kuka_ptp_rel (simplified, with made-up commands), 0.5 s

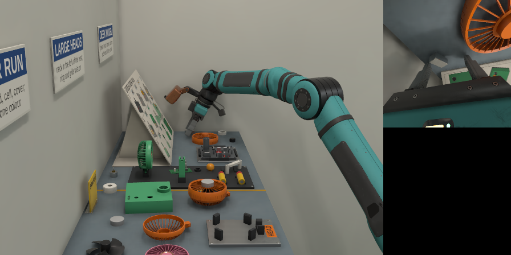R joints 29 41 57 25 67 -65, 1013 -423 22, 42 21 -88, -49 87 -3, 77. Base. Camera 77 1109 509, 50 -83 -26, -86 -52 1

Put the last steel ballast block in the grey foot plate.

PTP_REL {A1 0.04, A2 0.04, A3 0.02, A4 0.25, A5 -0.01, A6 -0.11}
GRIP(33.6)
